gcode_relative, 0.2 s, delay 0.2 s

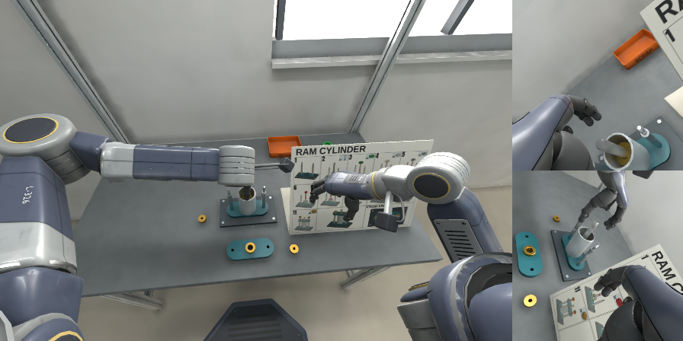R 348 -223 192, 0 0 -100, 71 71 0, 76, tips 15 1 125, 24 92 125, 7 92 125, -10 41 66, -21 39 59. L 456 -7 176, 0 0 -100, -100 0 0, 76, tips 15 -1 124, 24 -92 125, 6 -92 126, -10 -41 66, -21 -39 60. Base. Head -5 50. Camera 110 -8 647, 64 -5 -77, -9 -100 0

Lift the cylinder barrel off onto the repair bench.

T1 G91 G1 X0.0 Y0.0 Z0.0 A0.0 B0.0 C0.0 S76.1
T2 G91 G1 X0.8 Y-0.1 Z-22.8
